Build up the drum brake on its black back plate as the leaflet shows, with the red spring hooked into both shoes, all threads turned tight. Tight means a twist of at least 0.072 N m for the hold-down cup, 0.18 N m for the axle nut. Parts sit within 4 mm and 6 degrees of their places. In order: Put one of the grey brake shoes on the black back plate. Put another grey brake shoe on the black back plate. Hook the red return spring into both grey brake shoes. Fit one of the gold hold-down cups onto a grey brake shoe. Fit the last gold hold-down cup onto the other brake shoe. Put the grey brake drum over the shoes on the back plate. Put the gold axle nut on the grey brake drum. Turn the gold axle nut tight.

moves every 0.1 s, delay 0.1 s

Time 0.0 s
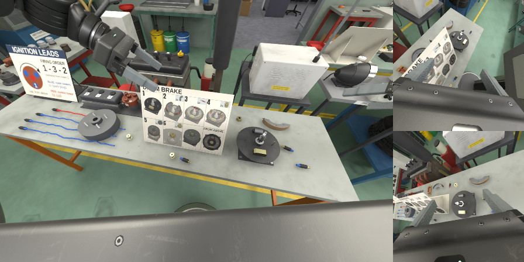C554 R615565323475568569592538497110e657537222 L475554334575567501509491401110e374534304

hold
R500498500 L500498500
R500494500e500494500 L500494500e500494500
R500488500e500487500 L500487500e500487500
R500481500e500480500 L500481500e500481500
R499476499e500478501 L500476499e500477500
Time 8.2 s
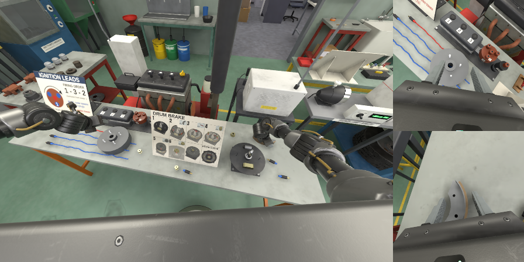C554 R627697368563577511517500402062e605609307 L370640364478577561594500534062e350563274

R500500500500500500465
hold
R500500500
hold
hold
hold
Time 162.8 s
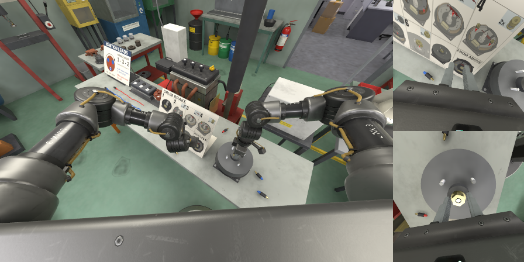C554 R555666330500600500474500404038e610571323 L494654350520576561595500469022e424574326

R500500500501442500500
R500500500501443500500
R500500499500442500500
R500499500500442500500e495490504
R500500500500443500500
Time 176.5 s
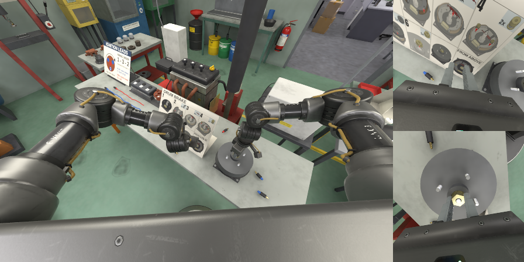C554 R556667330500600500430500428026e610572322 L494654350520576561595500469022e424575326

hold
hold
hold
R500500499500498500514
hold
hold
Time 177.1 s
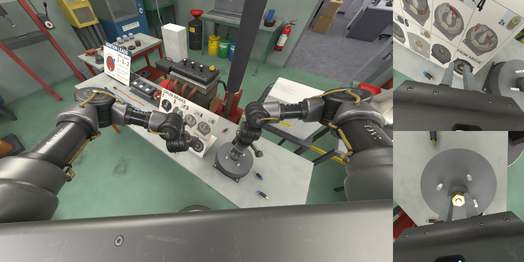C554 R555667330500600500435500424030e610572322 L494654350520576561595500469022e424575326

hold
R500497501
R500491501
R500484501502498500500
R500479501505495500500e505484501
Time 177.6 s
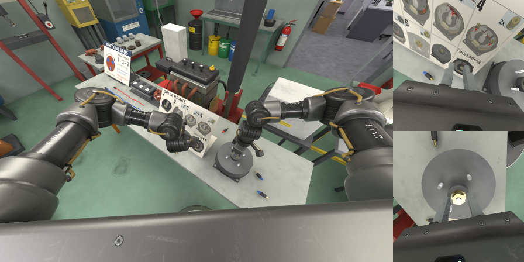C554 R555663330500600501436500423040e610570323 L494654350520576561595500469022e424575326

R503478504509491501500e507476500
R510477508512489501500e514472496
R518477512513487500500
R522479513513487499500
R523481514513488499500
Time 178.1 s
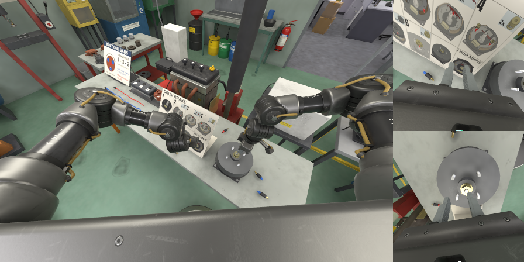C554 R561652334498598520452516414040e618560319 L494655350520576561595500469022e424575326

R524481515514488499500
R524480515514487498500
R523481515514488497500
R523481515514488497500
R524482515514488496500
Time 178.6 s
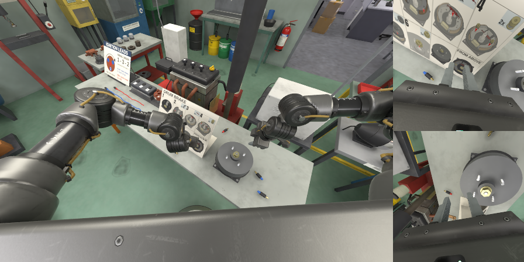C554 R573643342495591542472538412040e634557306 L494655350520576561595500469022e424575326

R523483514513489496500
R519485511512491497500
R515489509509494497500
R511492507507496497500
R506494505505497498500
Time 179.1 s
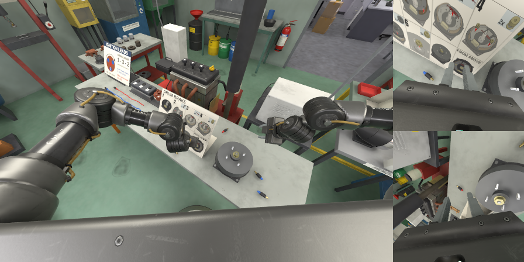C554 R582636348493582556487555418040e644558293 L494655351520576561595500469022e423575326

R503496503
R502498501501499500500
hold
hold
hold
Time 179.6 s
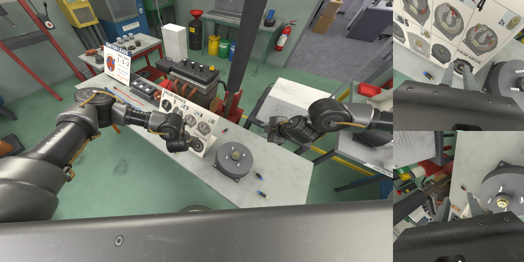C554 R583635348493581558489557419040e646558290 L494655350520576561595500469022e423575326

hold
hold
hold
hold
hold
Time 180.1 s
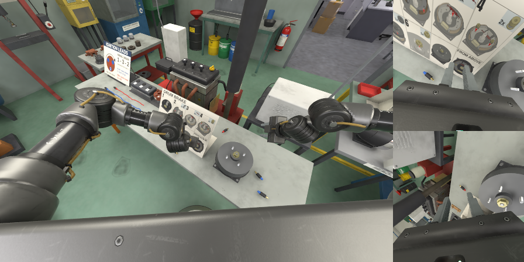C554 R583635348493581558488557419040e646558290 L494655350520576561595500469022e423575326

hold
hold
hold
hold
hold
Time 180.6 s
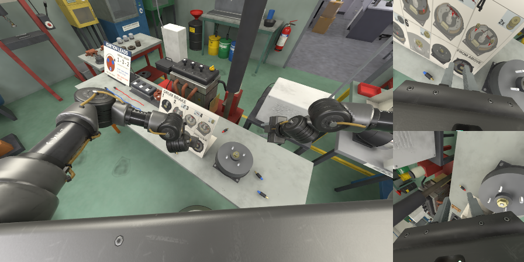C554 R583635348493581558488557419040e646558290 L494655350520576561595500469022e423575326

done
